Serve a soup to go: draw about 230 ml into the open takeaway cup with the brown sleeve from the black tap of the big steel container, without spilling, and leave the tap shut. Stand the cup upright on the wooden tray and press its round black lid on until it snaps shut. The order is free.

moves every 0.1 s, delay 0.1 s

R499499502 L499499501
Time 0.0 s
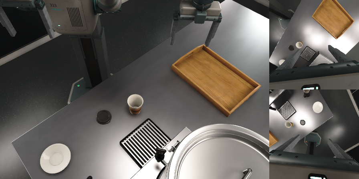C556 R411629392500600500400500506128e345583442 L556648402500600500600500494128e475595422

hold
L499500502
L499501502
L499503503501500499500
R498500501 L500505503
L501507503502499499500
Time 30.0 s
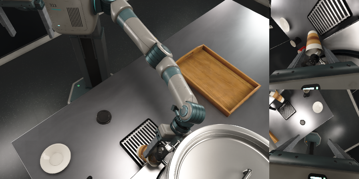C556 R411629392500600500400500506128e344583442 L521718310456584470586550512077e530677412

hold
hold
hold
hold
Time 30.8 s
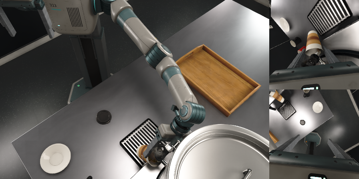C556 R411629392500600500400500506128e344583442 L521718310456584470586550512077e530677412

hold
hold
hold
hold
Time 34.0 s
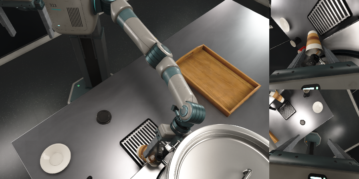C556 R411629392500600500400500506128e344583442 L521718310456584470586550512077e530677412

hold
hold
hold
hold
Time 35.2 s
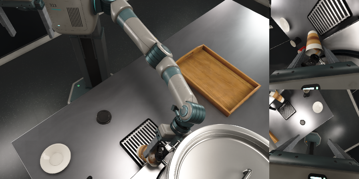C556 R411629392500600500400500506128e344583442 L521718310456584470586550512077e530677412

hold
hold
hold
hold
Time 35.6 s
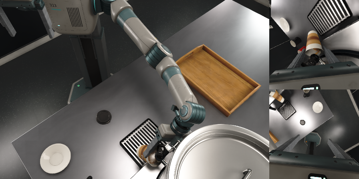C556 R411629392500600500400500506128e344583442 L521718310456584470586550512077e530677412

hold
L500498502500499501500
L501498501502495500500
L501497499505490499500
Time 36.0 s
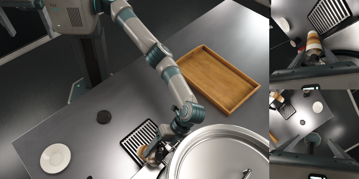C556 R411629392500600500400500506128e344583442 L521718310456584469586550513077e530677412

L501496498507486498500
L501496497508484497500
L501496497509483496500
L501496498508483496500
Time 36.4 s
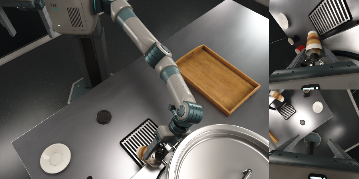C556 R411629392500600500400500506128e344583442 L522718309462587470584546527077e528675411

L501497499506487497500
hold
hold
hold
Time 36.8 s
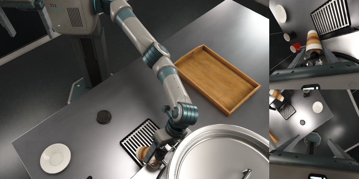C556 R411629392500600500400500506128e344583442 L522718308468590471581542541077e526674410

hold
hold
hold
hold
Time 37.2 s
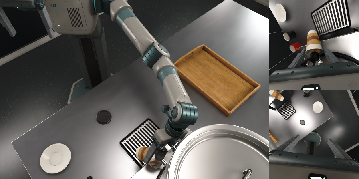C556 R411629392500600500400500506128e344583442 L522718308469590471581541541077e526674410

hold
hold
hold
hold
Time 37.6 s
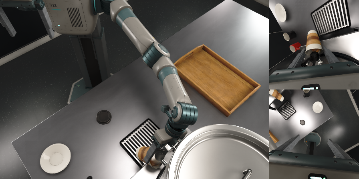C556 R411629392500600500400500506128e344583442 L522718308469590471581541541077e526674410

L500497503500500498500
L501496503500502497500
L502496504500504496500
L502496504499506497500
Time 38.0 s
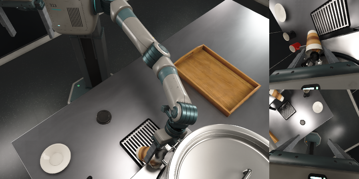C556 R411629392500600500400500506128e344583442 L522717308470591472582540541077e526673410

L501497504497507499500
L500497505496507501500
L500498505495508502500
L499499505495508503500
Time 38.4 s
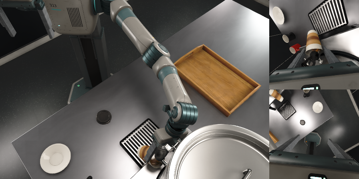C556 R411629392500600500400500506128e344583442 L523717309469591472586539534077e526673410

L499499505494508504500
L499499505494508504500
L499500505494508504500
L499500505494508504500
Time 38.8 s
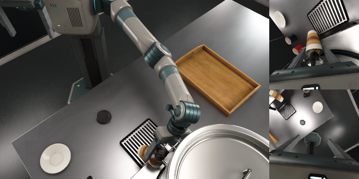C556 R411629392500600500400500506128e344583442 L523717309464588470587543524077e529676412

L499500504495508504500
L499500504495507504500
L500499503497505504500
L500499503498503503500
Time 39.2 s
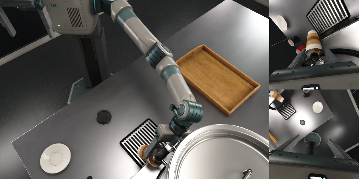C556 R411629392500600500400500506128e344583442 L522718310459586469587547514077e530677413

Le497493497
hold
hold
hold
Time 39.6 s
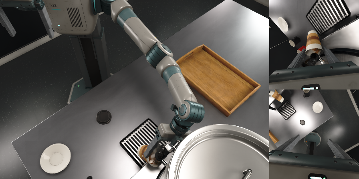C556 R411629392500600500400500506128e345583442 L522718310458585468587547512077e531676413

L501499503
hold
hold
hold
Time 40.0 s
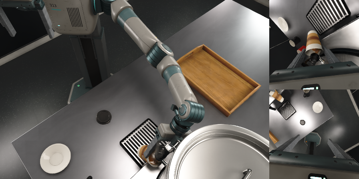C556 R411629392500600500400500506128e345583442 L522718310458585468587548512077e531676413

L501498502501498501500
L501498502502496500500
L502498502504494499500
L502498501504493498500
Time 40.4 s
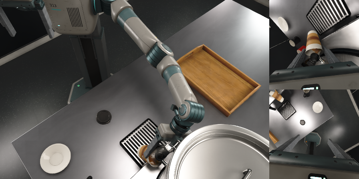C556 R411629392500600500400500506128e345583442 L522717310459586469587547514077e531676413

L502498501505492498500
L501498501505492498500
L501498501505492498500
L501498501505492498500
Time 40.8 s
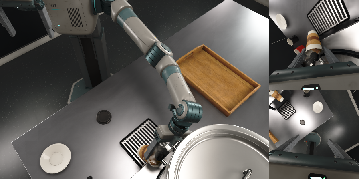C556 R411629392500600500400500506128e345583442 L523717309463588470587544523077e529674412

L501498501504492497500
L501498501504492497500
L501498501504493497500
L501498501504493497500
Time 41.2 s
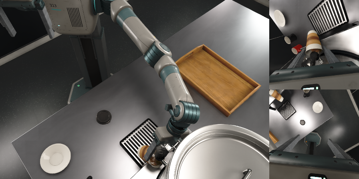C556 R411629392500600500400500506128e344583442 L523717309468590471586540532077e527673410

L501498501503494497500
L500498501503495498500
hold
L499498502
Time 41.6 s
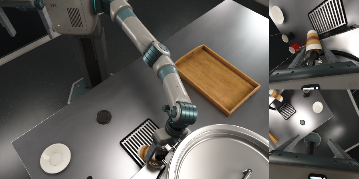C556 R411629392500600500400500506128e344583442 L523717308472592473585537538077e525671409

hold
L499498503500499499500
hold
hold
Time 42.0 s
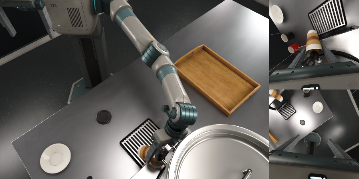C556 R411629392500600500400500506128e344583442 L523717308473593474584536539076e525671409

hold
hold
L498498502
hold
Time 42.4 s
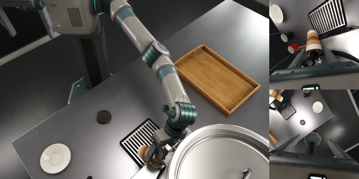C556 R411629392500600500400500506128e344583442 L523717308473593474584536540076e525671409

hold
hold
hold
hold
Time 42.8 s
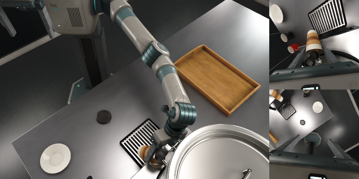C556 R411629392500600500400500506128e344583442 L523717308473593474584536540076e525671409

L498499503
L497500505501499499500
L496501506502499498500
L496502507503499498500
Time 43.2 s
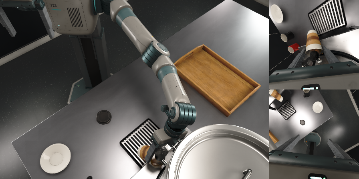C556 R411629392500600500400500506128e344583442 L523717309474593474585535540077e525671409

L495502507503499498500
L495502507502499498500
L495502507502499498500
L496502507
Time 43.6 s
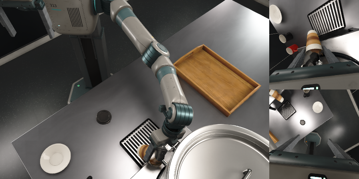C556 R411629392500600500400500506128e344583442 L522718310476594476585532542077e525672409

L495503507501499499500
L495503507501498499500
L494503507
L494503508501498499500
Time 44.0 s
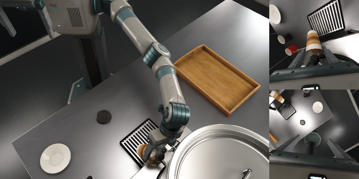C556 R411629392500600500400500506128e344583442 L521720311478595477585530544076e527674410

L493503508500499498500
L493503509499499498500
L492503510498499497500
L490503512497499497500
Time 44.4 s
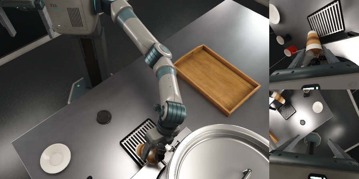C556 R411629392500600500400500506128e344583442 L520721313480595477585529545077e530678413

L488503514496499495500
L486502516495499493500
L485501518493500491500
L486499518492500490500
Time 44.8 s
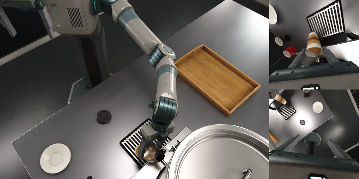C556 R411629392500600500400500506128e344583442 L517723317486595472586525545076e536683418

L488496518491499488500
L490495517490498487500
L492494517489497486500
L492493516488498485500e514505515
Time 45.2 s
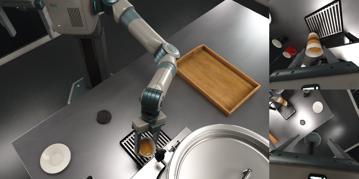C556 R411629392500600500400500506128e344583442 L513722322499593463588518544076e542687424

L492492516487498485500e513504514
L492492517487498485500e510503511
L495492518487497485500e509503510
L498492521488496485500
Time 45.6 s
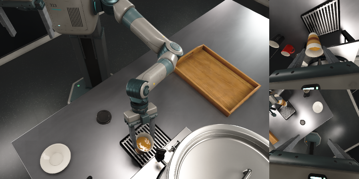C556 R411629392500600500400500506128e344583442 L512721326515586451589510544076e546688428

L506492527489495485500
L515493533490493486500
L528494541492492489500
L540496547494490492500
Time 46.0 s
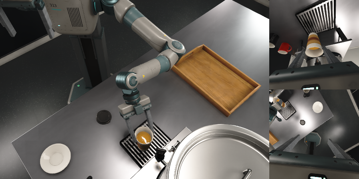C556 R411629392500600500400500506128e344583442 L514719334531576442587502548076e551689434

L549498550496489495500
L554498551498489497500
L556500551499489498500
L556500551500489499500
